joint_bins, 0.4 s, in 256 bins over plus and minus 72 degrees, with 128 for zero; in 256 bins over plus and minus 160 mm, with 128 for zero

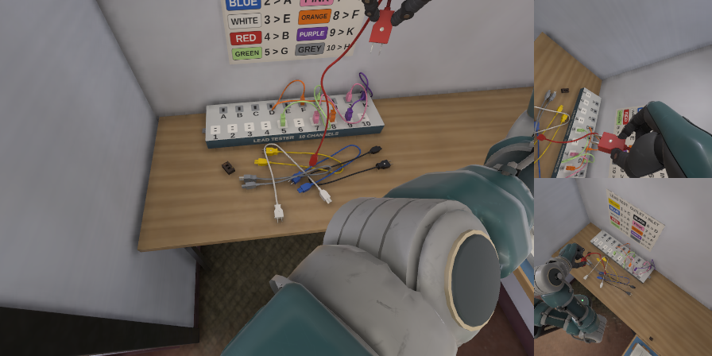R joints -51 70 117 126 101 -106 -21, 251 -441 522, 22 -41 -89, 89 45 1, 4, tips 17 34 124, 16 60 125, 7 45 63, -10 43 56, -22 42 51. Torso joints 785. Base. Head -45 57. Camera 99 -55 692, 38 -38 -84, -71 -71 0

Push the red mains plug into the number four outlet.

128 128 128 128 128 128 128 0 128 128 128 128 128 128 128 128 128 128 128 128 128 128 128 128 128 128 128 128 128
